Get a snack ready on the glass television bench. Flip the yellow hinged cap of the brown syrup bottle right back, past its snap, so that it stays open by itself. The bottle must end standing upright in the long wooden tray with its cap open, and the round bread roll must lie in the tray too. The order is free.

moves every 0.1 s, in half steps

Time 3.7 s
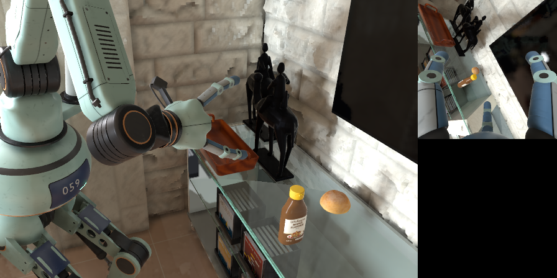C528 R505575417559526576580468449142t500418647i571541647m429541647e435498420

Rt500501500i499500500m501500500
R507504500494496499500t500503501i496498502m504498502
R519510500487488494500t500512504i485491505m515491505
R530514502481480493500t500504500i497498500m503498500
R531516504479478492500t500502499
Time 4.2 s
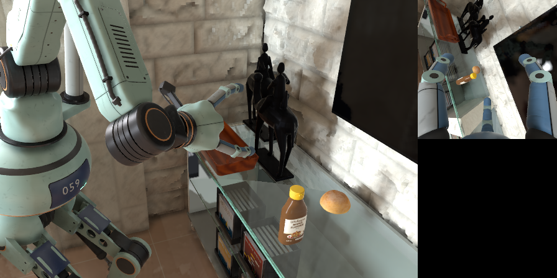C528 R508577417553530579583461459128t500426649i562535650m438535650e438500419

R532518506477478491500i504502497m496502497
R534520509477478491500t500501499i500500498m500500498
R535524511476476492500t500503499
R536524512475474490500t500505499i497498499m503498499
R536526515476474489500t500505500i497498500m503498500
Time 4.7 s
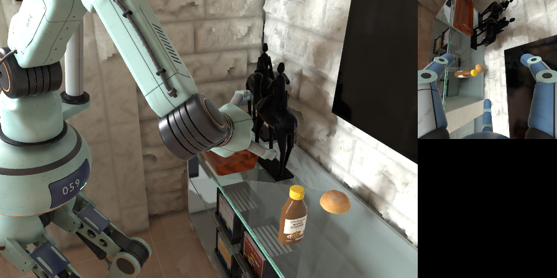C528 R517583420538544581585448488130t500427647i563536647m437536647e445505420

R537528517476474489500i496498500m504498500
R538530519476472489500t500502500i496498500m504498500
R536530520476472489500t500503500i496498500m504498500
R535532521478472488500i496498500m504498500
R536532522478472488500t500504500i496498500m504498500
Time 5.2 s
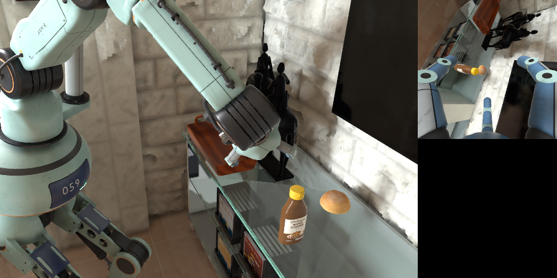C528 R528593425521560578576440526117t500433647i557533647m443533647e454512422

R535532525479472490500i496498500m504498500
R536534527478472488500t500504500i496498500m504497500
R535536525478472488500i496497500m504497500
R533536526478470488500t500504500i496497500m504497500
R534536528478470488500i496497500m504498500
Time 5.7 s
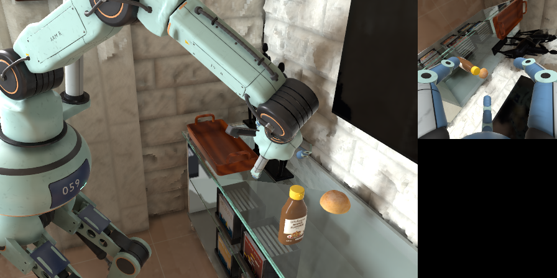C528 R537602432508573568558441557105t500438647i552530647m448529647e463519427

R535538530481470489500t500504500i496498500m505498500
R535536530481470489500t500503500i495498500m505498500
R535538530480470487500t500505500i495498500m504498500
R533538529480470487500i496498500m504498500
R532538527481470489500t500505500i496498500m504498500
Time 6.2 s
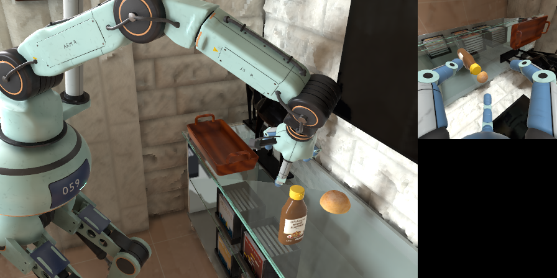C528 R546613440498584554531449580092t500444647i546527647m454527647e471528434

R532538527481470489500t500502500i496497500m505497500
R532538527481470489500t500513499i482489497m518489497
R531538526483470487500t500508500i496497500m504497500
R529542524481470489500t500508500i490494499m509494499
R527542521481468489500t500515498i485491497m515491497
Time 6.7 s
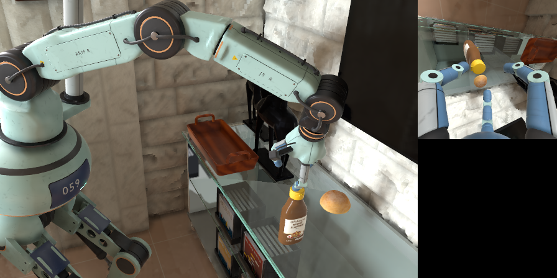C528 R554624446494592538501462593067t500455646i535520646m465520646e477538441

R526542522481468489500t500501501i500500501m500500501
R523540518482470490500t500502500i501501501m499501501
R519536514483474492500t500497501i509505502m491505502
R513522509488484493500
hold
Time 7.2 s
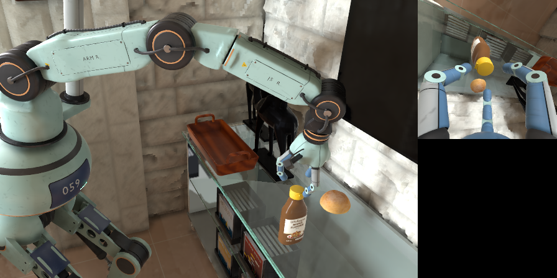C528 R559633449494597524478476594065t500459647i535520646m465520646e481545448

hold
R500502500500498500500t500501500i499500500m501500500
R499510498500488500500t500503500i496498500m504498500
R499518498500478500500t500508499i489494498m511494498
R499524498500476500500t500503499i496498499m504498499
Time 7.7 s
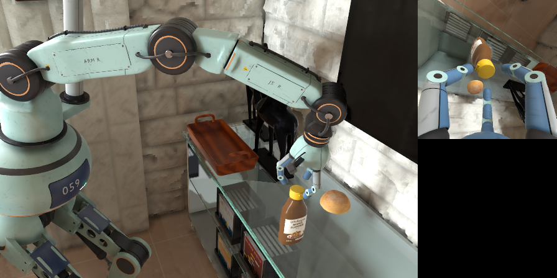C528 R559635449492597523467476591054t500464646i530517646m470517646e482548448

R502528499500482500500t500510498i488493497m512493497
R500526500500490500500t500502500i498499500m502499500
R500520500500496500500t500508499i491495498m509495498
R500514500500498500500t500499501i501501501m499501501
R500510500t500506499i492495498m508495498
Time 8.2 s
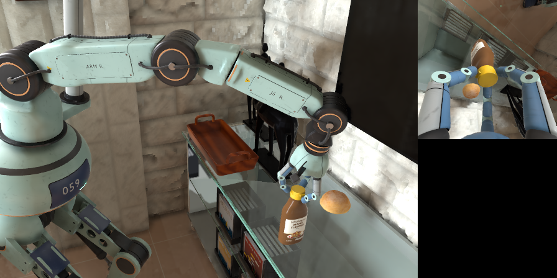C528 R559641449490597522461476589040t500470645i524514645m477513645e483554449

Rt500512496i485491494m515491494
Ri483490493m516491493
Rt500499501i500501501m499501501
Rt500507498i490495497m509496497
Rt500515494i480490490m519490491
Rt500519492i476487487m523488487
Rt500517493m522488488
R500504500
R500508500
R500510500493500497500
